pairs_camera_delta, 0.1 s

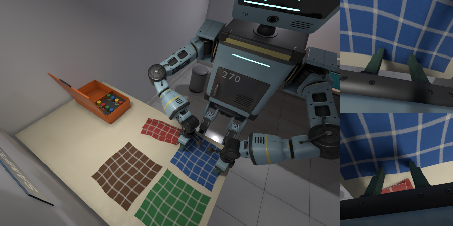R 87 193 927, -6 66 75, -58 59 -57, 53. L 268 297 845, -6 67 74, 59 -58 57, 52. Base. Camera 831, 6 -67 -74

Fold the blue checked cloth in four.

R: position x=+0 y=+2 z=+2 | L: position x=+0 y=+2 z=+2
